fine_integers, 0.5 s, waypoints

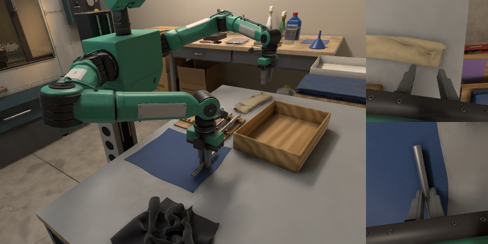R 593 -305 18, -1 -1 -100, 99 -12 -1, 11. L 650 324 100, 0 -1 -100, 35 94 0, 40. Base. Camera 858 -877 514, -45 76 -48, 87 48 -6
59325,-30503,1755,23473,20874,-188,1125,64956,32361,9964,5547,30873,-68,4008,0,0,0

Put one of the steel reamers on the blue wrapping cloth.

59363,-30390,1436,23475,20871,-187,19,64949,32355,9971,5546,30869,-87,4008,-10,22,1
